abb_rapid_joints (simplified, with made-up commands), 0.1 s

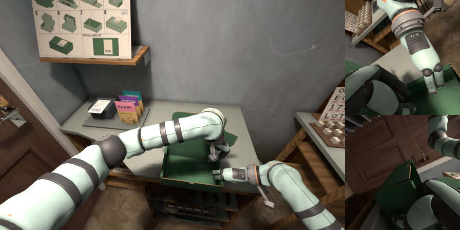R joints 17 37 -19 110 103 -71 -52, 419 -119 823, 29 36 -89, -5 93 36, 4, tips 13 32 103, 17 49 104, 4 49 105. L joints 73 14 -57 84 87 -96 36, 459 -94 887, -7 26 -96, -37 89 26, 13, tips 13 -24 105, 18 -49 106, 4 -50 106. Torso joints 236. Base. Head 8 34. Camera 152 11 1368, 74 11 -66, 14 -99 -2
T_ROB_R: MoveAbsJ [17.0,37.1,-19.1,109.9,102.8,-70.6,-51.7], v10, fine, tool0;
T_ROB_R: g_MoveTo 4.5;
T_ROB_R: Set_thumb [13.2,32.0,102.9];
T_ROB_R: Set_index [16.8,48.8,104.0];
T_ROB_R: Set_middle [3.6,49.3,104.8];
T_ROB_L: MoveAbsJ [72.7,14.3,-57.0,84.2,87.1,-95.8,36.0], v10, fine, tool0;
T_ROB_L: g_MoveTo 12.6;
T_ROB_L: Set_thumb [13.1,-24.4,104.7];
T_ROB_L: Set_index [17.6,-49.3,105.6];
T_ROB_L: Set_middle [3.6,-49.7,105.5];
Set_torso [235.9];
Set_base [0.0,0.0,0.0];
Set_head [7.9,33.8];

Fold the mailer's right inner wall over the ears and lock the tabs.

T_ROB_R: MoveAbsJ [17.2,37.3,-19.4,110.1,102.1,-70.7,-51.1], v20, fine, tool0;
T_ROB_R: g_MoveTo 0.3;
T_ROB_R: Set_thumb [15.3,51.7,94.0];
T_ROB_R: Set_index [17.0,39.5,100.6];
T_ROB_R: Set_middle [4.1,39.9,100.5];
T_ROB_L: MoveAbsJ [73.7,11.2,-57.7,79.8,86.1,-95.0,35.8], v200, fine, tool0;
T_ROB_L: g_MoveTo 3.1;
T_ROB_L: Set_thumb [13.1,-29.3,104.6];
T_ROB_L: Set_index [17.6,-43.3,105.6];
T_ROB_L: Set_middle [3.6,-44.2,105.5];
